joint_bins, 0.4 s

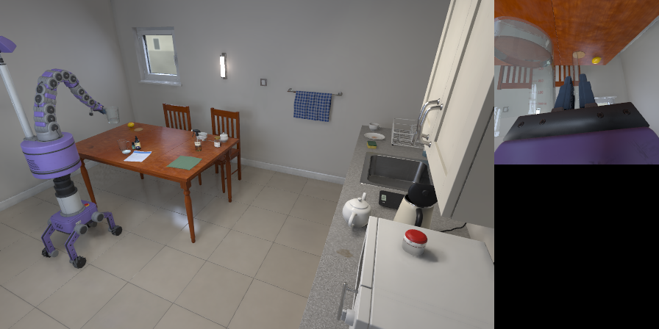R joints -6 9 3 32 6 -6 -17, 632 52 339, 72 7 -69, -16 98 -8, 14. Torso joints 167. Base. Camera -1322 -2155 1078, 83 32 -45, 35 -94 -2

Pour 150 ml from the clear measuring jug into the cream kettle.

156 120 125 127 131 138 129 0 128 128 128 128
